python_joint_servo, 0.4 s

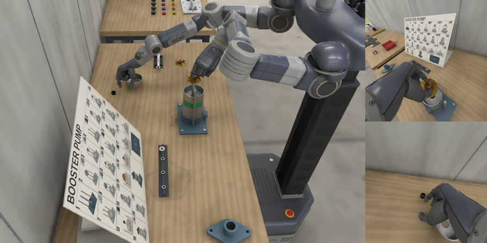R joints 23 79 -102 40 79 -32 54, 756 -188 47, 14 37 -92, 94 -35 0, 19, tips 15 23 125, 16 70 126, 6 44 74, -10 40 66, -22 39 60. L joints 4 109 -93 100 73 -109 158, 458 1 244, 33 -20 -92, -52 -86 0, 8, tips 16 -30 124, 16 -63 125, 7 -45 62, -10 -43 56, -22 -42 51. Torso joints 550. Base. Camera 586 985 959, -6 -71 -70, -100 7 2
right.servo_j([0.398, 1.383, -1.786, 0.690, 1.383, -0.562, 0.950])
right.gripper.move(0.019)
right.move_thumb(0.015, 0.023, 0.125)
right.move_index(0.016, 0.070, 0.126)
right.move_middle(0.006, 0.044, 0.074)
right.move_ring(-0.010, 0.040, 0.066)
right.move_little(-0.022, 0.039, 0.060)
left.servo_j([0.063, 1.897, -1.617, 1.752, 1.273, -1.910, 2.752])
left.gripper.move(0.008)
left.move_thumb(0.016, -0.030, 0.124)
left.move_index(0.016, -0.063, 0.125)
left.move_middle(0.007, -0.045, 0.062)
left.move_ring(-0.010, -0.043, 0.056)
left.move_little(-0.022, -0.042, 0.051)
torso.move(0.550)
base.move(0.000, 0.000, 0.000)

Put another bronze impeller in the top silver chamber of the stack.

right.move_index(0.015, 0.070, 0.126)
right.move_ring(-0.009, 0.040, 0.066)
right.move_little(-0.021, 0.039, 0.060)
left.servo_j([0.055, 1.863, -1.645, 1.762, 1.244, -1.898, 2.778])
left.gripper.move(0.000)
left.move_thumb(0.017, -0.041, 0.122)
left.move_index(0.017, -0.052, 0.122)
left.move_ring(-0.010, -0.043, 0.055)
left.move_little(-0.021, -0.041, 0.052)
